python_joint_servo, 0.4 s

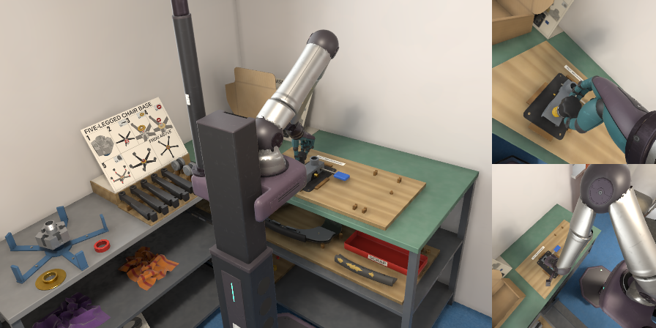R joints 6 55 34 119 44 -39 -46, 481 165 932, -1 1 -100, 100 9 0, 42, tips 13 16 124, 24 73 125, 6 73 125, -10 43 56, -22 42 51. Torso joints 829. Base. Camera -884 -801 1853, 63 60 -49, 64 -76 -9
arm.servo_j([0.109, 0.953, 0.587, 2.083, 0.770, -0.680, -0.808])
arm.gripper.move(0.042)
arm.move_thumb(0.013, 0.016, 0.124)
arm.move_index(0.024, 0.073, 0.125)
arm.move_middle(0.006, 0.073, 0.125)
arm.move_ring(-0.010, 0.043, 0.056)
arm.move_little(-0.022, 0.042, 0.051)
torso.move(0.829)
base.move(0.000, 0.000, 0.000)

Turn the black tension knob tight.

arm.servo_j([-0.115, 1.052, 0.648, 1.812, 1.618, -1.179, -0.510])
arm.gripper.move(0.026)
arm.move_thumb(0.019, 0.044, 0.118)
arm.move_index(0.023, 0.061, 0.122)
arm.move_middle(0.006, 0.063, 0.122)
arm.move_ring(-0.011, 0.044, 0.055)
arm.move_little(-0.021, 0.041, 0.052)
